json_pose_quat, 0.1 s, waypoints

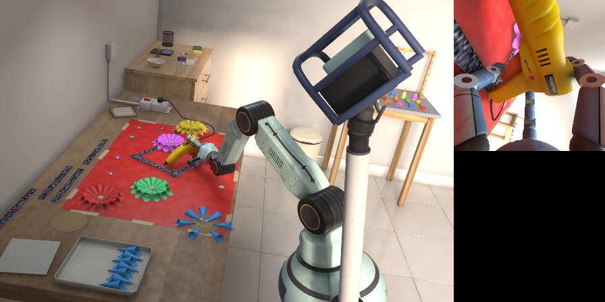R 429 -618 829, 52 -84 -16, -17 -29 94, 76, tips 0 -53 147, 60 33 148, -13 9 146. Base. Camera 218 1137 1722, 4 -89 -45, -99 -11 13
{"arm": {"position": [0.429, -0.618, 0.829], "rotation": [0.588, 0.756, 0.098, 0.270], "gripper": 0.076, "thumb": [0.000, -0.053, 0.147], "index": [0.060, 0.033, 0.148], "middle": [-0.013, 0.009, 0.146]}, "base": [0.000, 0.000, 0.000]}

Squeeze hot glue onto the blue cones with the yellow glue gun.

{"arm": {"position": [0.429, -0.618, 0.828], "rotation": [0.587, 0.757, 0.098, 0.270], "gripper": 0.074, "thumb": [0.000, -0.061, 0.146], "index": [0.061, 0.034, 0.148], "middle": [-0.016, 0.010, 0.144]}}
